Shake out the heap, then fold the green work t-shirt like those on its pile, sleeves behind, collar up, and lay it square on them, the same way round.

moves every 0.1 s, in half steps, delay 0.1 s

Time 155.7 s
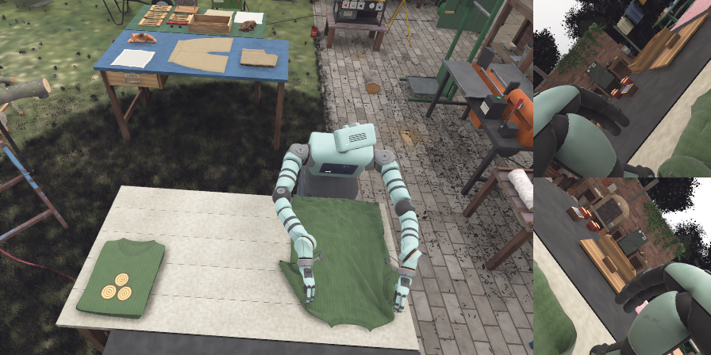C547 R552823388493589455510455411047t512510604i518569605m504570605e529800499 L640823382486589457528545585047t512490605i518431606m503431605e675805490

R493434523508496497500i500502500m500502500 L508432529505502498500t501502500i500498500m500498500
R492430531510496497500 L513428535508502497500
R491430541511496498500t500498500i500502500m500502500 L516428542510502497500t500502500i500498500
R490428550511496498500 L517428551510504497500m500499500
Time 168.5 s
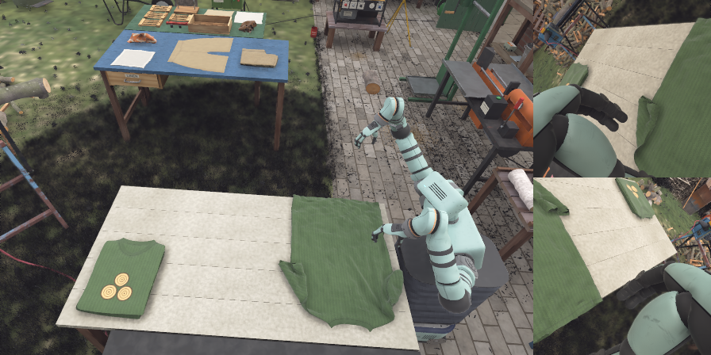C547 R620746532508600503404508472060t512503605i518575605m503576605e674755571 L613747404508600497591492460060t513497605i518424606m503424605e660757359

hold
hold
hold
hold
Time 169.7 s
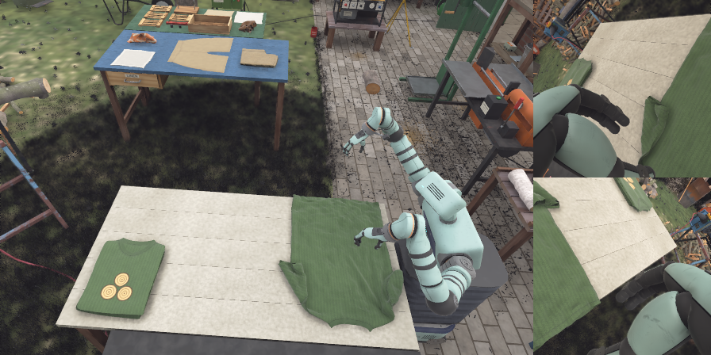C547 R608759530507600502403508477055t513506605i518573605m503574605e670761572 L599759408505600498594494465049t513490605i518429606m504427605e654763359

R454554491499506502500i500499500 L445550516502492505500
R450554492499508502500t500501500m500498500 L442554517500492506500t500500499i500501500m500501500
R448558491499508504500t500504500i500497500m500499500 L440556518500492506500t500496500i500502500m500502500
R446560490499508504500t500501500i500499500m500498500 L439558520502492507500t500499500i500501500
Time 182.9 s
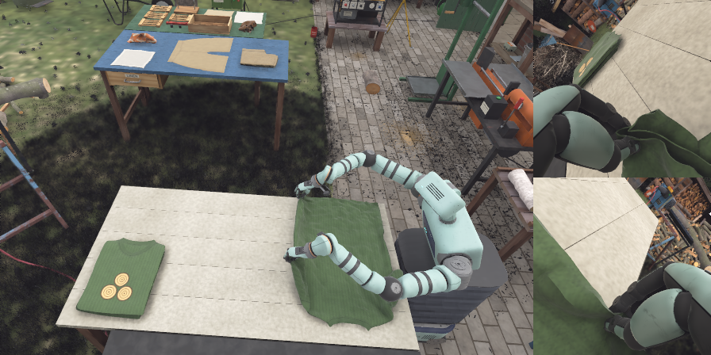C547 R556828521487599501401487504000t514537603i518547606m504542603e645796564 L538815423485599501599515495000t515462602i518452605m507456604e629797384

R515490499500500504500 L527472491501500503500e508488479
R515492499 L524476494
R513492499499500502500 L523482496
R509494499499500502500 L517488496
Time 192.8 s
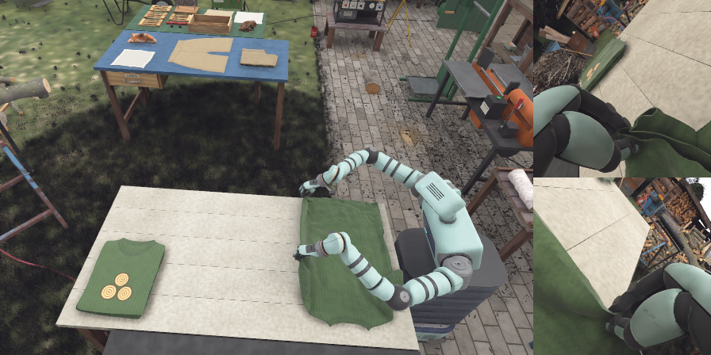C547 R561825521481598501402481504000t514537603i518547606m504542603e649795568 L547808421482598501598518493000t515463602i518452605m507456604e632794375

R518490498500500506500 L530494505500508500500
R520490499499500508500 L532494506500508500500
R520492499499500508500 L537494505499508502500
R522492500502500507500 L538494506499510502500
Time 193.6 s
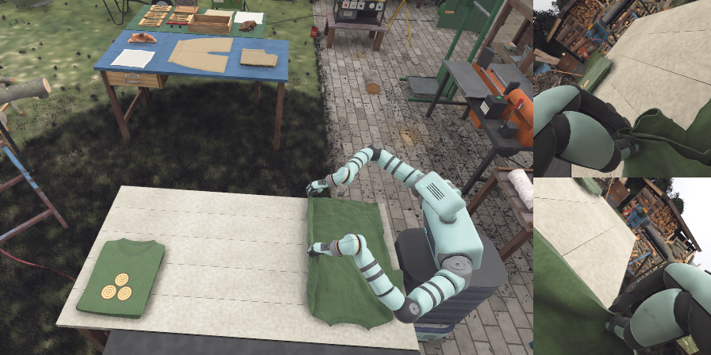C547 R568823521471596502405471505000t514537603i518547606m504542603e654795574 L560807423480598504596520481000t515463602i518452605m507456604e638795364

R526498499500500511500 L547498507501514503500
R529498498501500509500 L548502508502514501500
R530502499501500509500e513500511 L549506506500514500500
R529504498500500511500 L550508504500514500500
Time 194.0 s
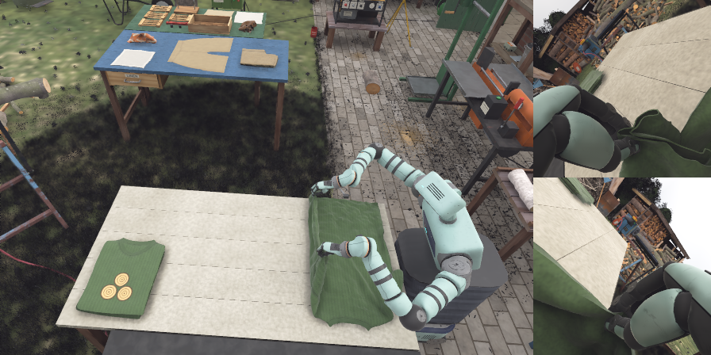C547 R574823520462593502408462505000t514537602i518547606m504542603e658796578 L571808425479597507593522470000t515463602i518452605m507456604e642796358

R529506498498500510500 L552512505502514501500
R530510499499500508500 L552514505502514501500
R529512498501500509500 L547516505502514501500
R526510499501500509500 L545518504499514502500
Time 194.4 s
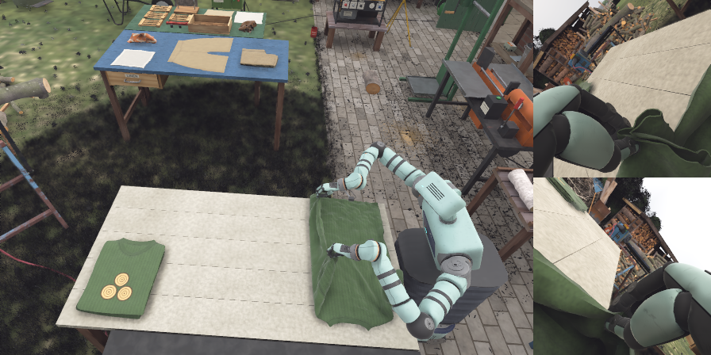C547 R580826520455589502411455505000t514537602i518547606m504542603e662796581 L582811426478597509589524461000t515463602i518452605m507456604e647797352

R526510499501500509500 L544520504499514502500
R524512498501500509500 L541520505502514501500
R522512500501500509500 L537520503502514501500
R520512499501500509500 L535522503502514501500
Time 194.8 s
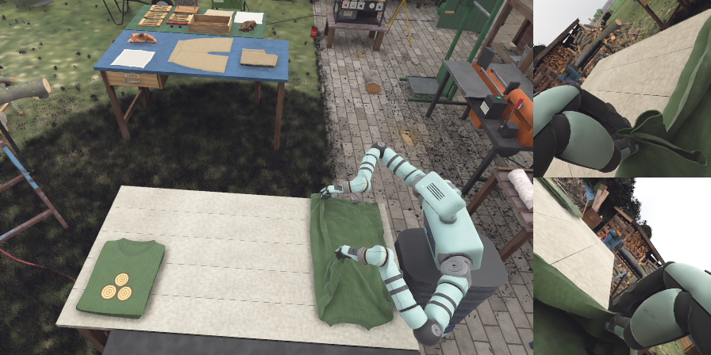C547 R585829520449586503414449505000t514537602i518548606m504542603e664799583 L591816427478597512584525452000t515463602i518452605m507456604e652799347

R518512498499500508500 L533526504502512501500
R518514498500500506500t504533478 L529526502502510501500
R517514500502500507500 L527526502500510500500
R515514499502500507500 L526526504500510500500
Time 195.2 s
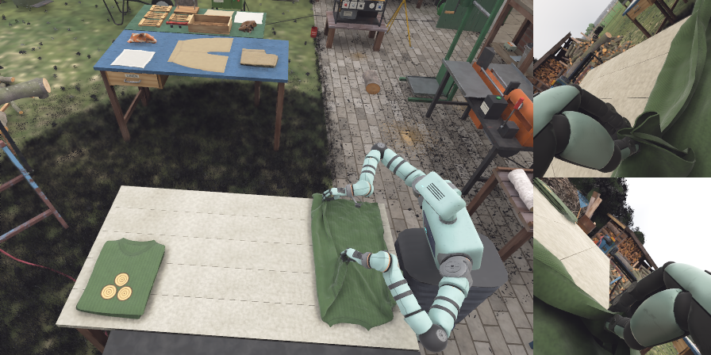C547 R588832520444583503417444504000t514538603i518548606m504542603e666801584 L598822428478596515579527445000t515463602i518452605m507456604e657801343

R515514499500500506500i497471483 L524526505502510501500
R513512499500500506500m501490494 L521524501502508501500
R511510500t504533477 L517522500500508500500
R509508499500500504500m501491495 L515520501499508502500
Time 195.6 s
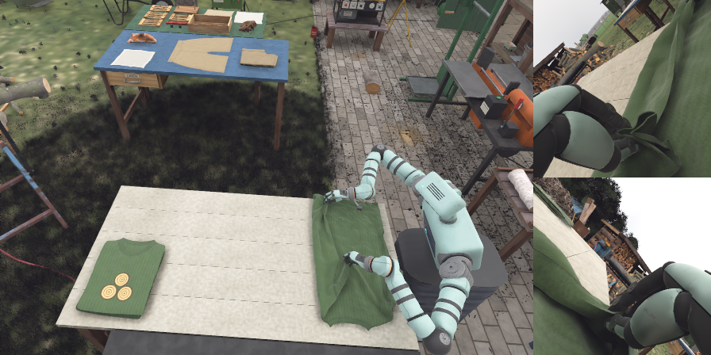C547 R591836520440580503420440504000t514538603i518548606m502541603e667805585 L603829429479596517575527440000t515463602i518452605m507456604e660804341

R506506500i497470483 L513516500
R506506500499500502500 L511512500500504500500
R504502500499500502500
L504500501
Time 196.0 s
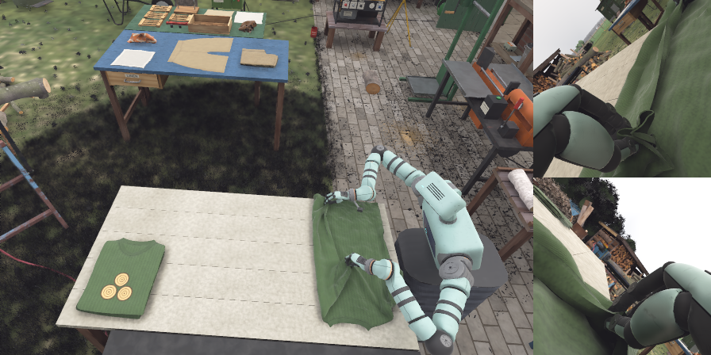C547 R592838520439579503421438504000t514538603i518548606m503541602e668806585 L605833429479596518572528437000t515463602i518452605m507456604e662805339

hold
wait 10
L501498496
R500498500 L501502492
R500498500501500498500e496492499 L502504488
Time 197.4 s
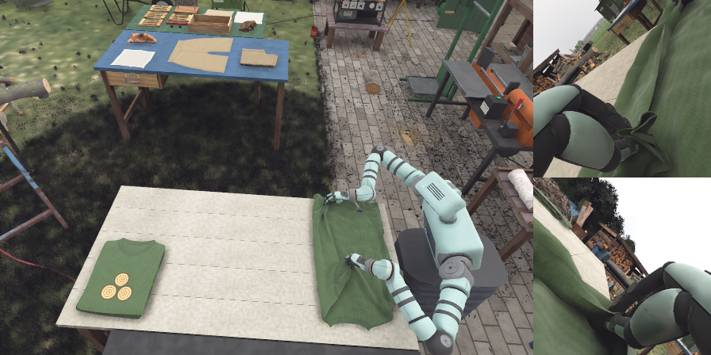C547 R592838520438579503422438504000t514538603i518548606m503541602e668807585 L605833429479596518572528437000t515463602i518452605m507456604e662805339

L501504485
R502498501501500498500 L502506484
R500500500499500497500 L502508484
R499498502499500497500 L502506484
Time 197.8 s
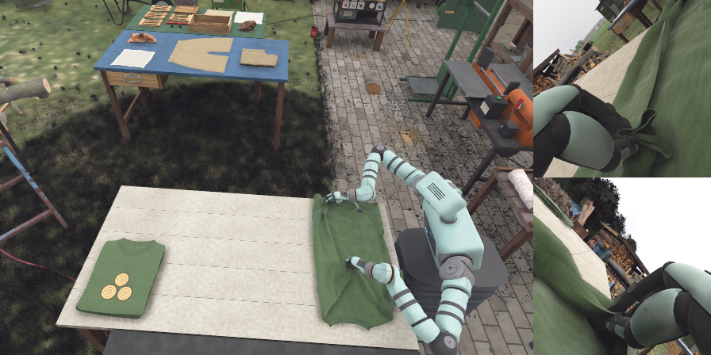C547 R592838520439579503421439504000t514538603i518548606m503541602e667805585 L605835426479596518572528437000t515463602i518452605m507456604e665804337

R500498500501498498500 L502504484
R502498501501498498500 L502504488
L502502490
L502500494
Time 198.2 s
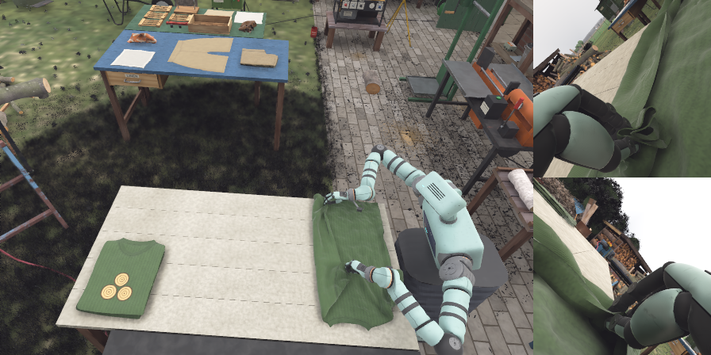C547 R591838520441581503420441503000t514538603i518548606m503541602e668805585 L605836422479596518572528437000t515463602i518452605m507456604e669803336

hold
hold
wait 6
R503496499501500498500
Rt503528483i497475487m501495497 Lt503473484i498522489m497509496
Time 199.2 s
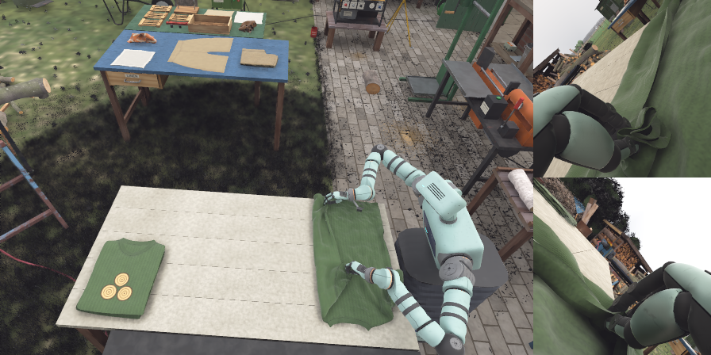C547 R591838520441581503419441503000t514538603i518548606m503541602e668805585 L605837422479596518572528437000t515463602i518452605m507456604e669803336

R502496501499502497500t500511495i499488494m501502500 Lt500490496i499510496m497502499
R502496501t499496501i499498498m500506502 Lt498505501i500501499m498496501
Rt498488502i499504499m500512503 Lt498512502i500495500m499490502
Rt498490502i498500499m501508503 Lt498510502i500499500m500493501
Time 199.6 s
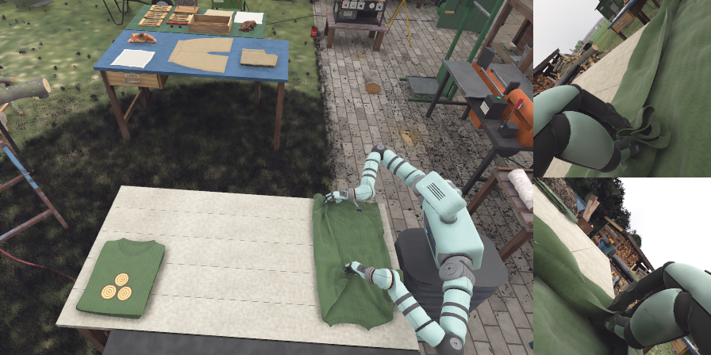C547 R591838520442582503418442504000t515538603i519548606m503542603e667804585 L605837422479596518572528437000t515463603i518451605m504456604e669803336

R502496501501500498500t498486501i499506499m501510501 Lt498513501i499493500m500491500
Rt499496500i500503500m501503500 L502496501500498500500t499505500i500498500m500497500
R503496499499500497500t500494500i500506501m500505500 Lt500507500i500493500m500494500
Rt501499500i500503501m500502500 Lt500501500i500497500m500498500
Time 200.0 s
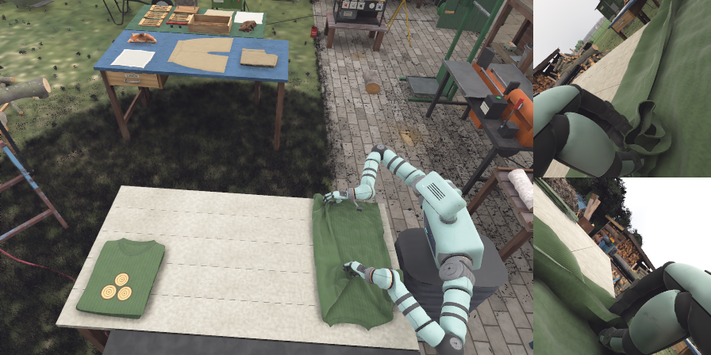C547 R591838520443582503418443504016t512524604i517552605m504554605e667804585 L605837422479596518573528437017t512476604i518447605m504446605e669803336

R502494501t500495500i500505500m500505500 L504496500t500505500i500493500m500494500
R504494501501500498500t500498500i500502500m500502500 Lt500502500i500498500m500498500
R511492500500500496500t500496500i500504500m500503500 L507490498501500498500t500505500i500496500m500495500
R517490500500500494500t500498500 L510482497499500497500t500503500m500498500
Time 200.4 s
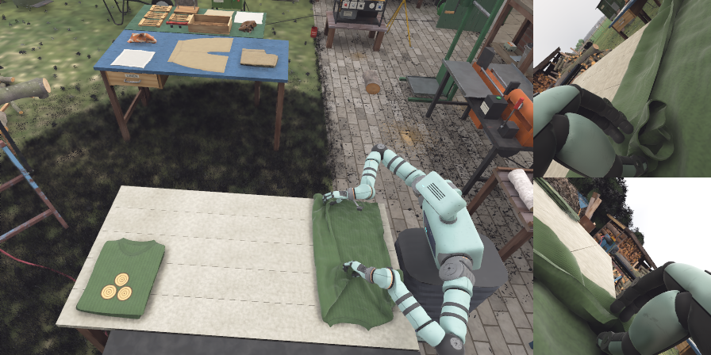C547 R592838520444583503417444504023t512521604i517557605m504557605e667804585 L605836422479596518573528438026t512480604i518441605m504441605e669803335

R520490499500500494500t500498500m500502500 L510478495t500504500i500497500m500497500
R520490499500500496500t500498500i500502500m500502500 L510478495499500497500m500498500
R520490499500500496500 L510478495497500497500t501503500i500497500m500497500
R520490499500500494500 L508480495i500498500m500498500
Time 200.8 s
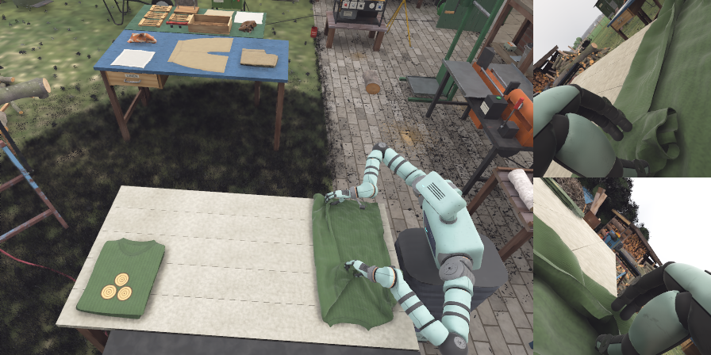C547 R595836519448585503415448504027t512519604i517560605m504559605e668802586 L607833421481597517574526437032t512483604i518438605m504438605e671799335

L507488498
L504494500
hold
hold
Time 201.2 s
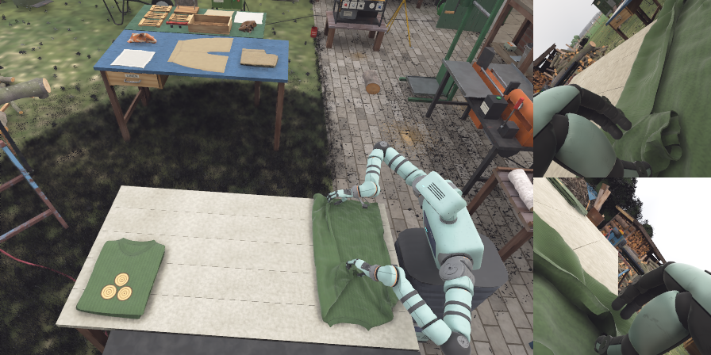C547 R598835519450587503413450504029t512518604i517561605m504560605e669800586 L608831420481597516574524437036t513485604i518436605m504436605e671797335

R504488500500500496500t500499500m500501500 L503488499499500497500
R508478501498498493500t500498500i500501500 L505478498499498497500
R511468500500498489500 L505470498497496497500
R513460499500498487500i500502500m500502500 L505466498495496496500t500501500i500499500m500499500
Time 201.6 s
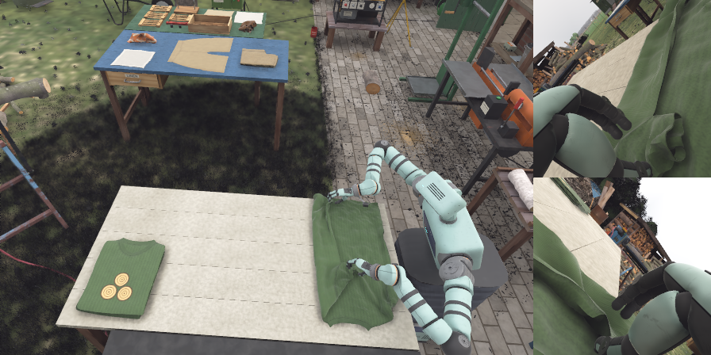C547 R599833519454589502411454504031t512518604i518561605m504561605e670798586 L608828420483597515575523438036t513485604i518436605m504436605e671796335

R513456499499496485500 L506462496495494496500
R515454499500496483500t500498500i500502500m500502500 L506456496496494494500
R515450499501496481500 L506454496496494494500
R515448499499496480500t501498500i500502500m500502500 L506452496496494494500t500501500i500499500
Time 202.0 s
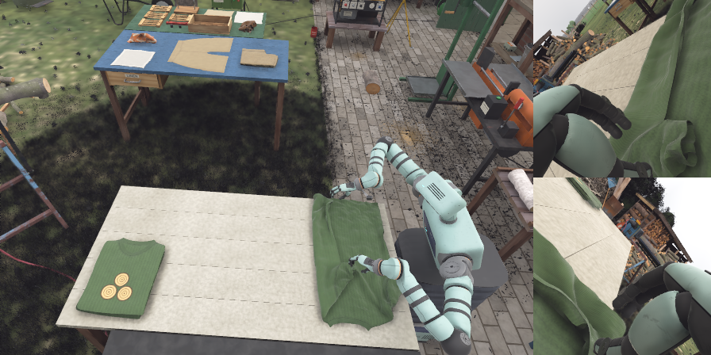C547 R601825519463593501407463502033t512517604i518563606m504563605e671791586 L609821419486598511578518440037t513486604i518436605m503435605e670793336

R515448499498496482500 L507454494496494494500
R517452500500496483500t500498500i500502500m500502500 L508456497496494494500m500499500
R515456499500496483500 L508458497496494494500
R513460499499496485500t500498500 L506464496495494496500
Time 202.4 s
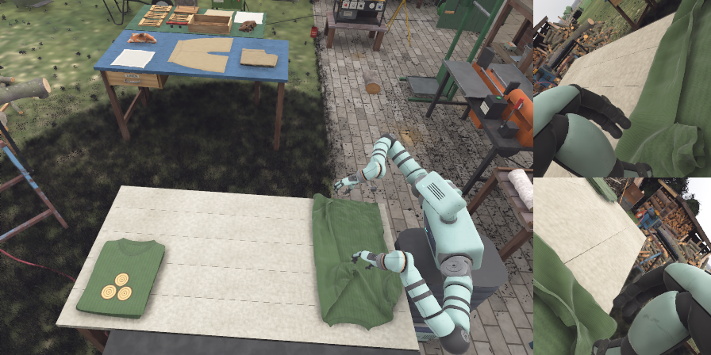C547 R605814519476597500403476499037t513515604i518564606m504565605e673785586 L610811418490599508581513443039t513486604i518435605m503435605e668789338

R511468498500496489500 L503472497497496497500
R509476499501498492500 L503476499499496497500
R504484500
L504494500
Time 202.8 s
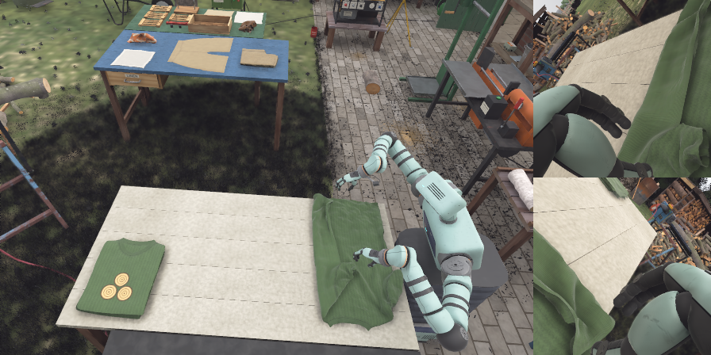C547 R607808518486599499401486496040t513513604i518565605m504565605e672782585 L611805417493600505584509446039t513486604i518435605m503434605e666787339

hold
hold
hold
B492500500
B479500500
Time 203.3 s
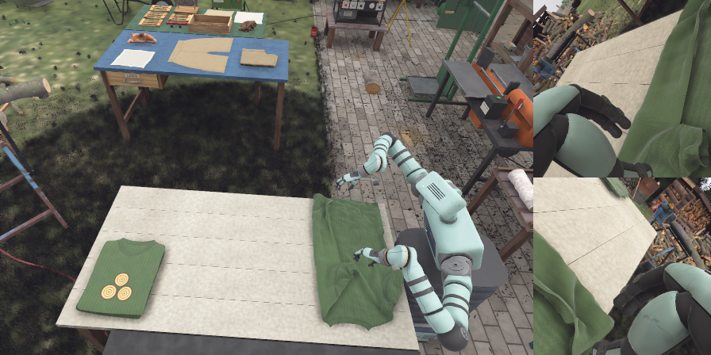C547 R607807518486599499401486496040t513513604i518565605m504565605e672782584 L611805417493600505584509446039t513486604i518435605m503434605e666787339

B465500499
B453500499
B446500499
B443500499
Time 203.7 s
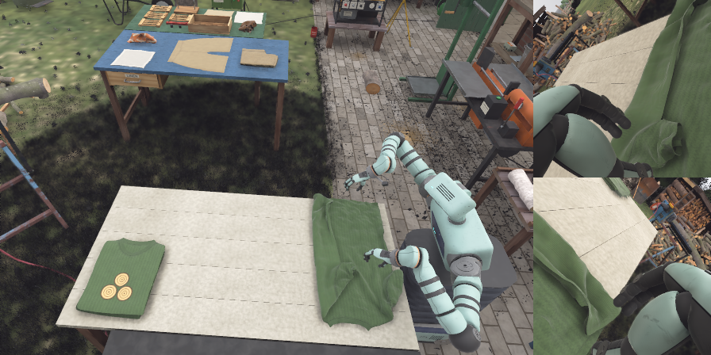C547 R621807518486599499401486497040t513513604i518565605m504565605e687781584 L625805416493600505584509446039t513486604i518435605m503434605e680786339

B444500499
B449500500
B459500500
B471500499
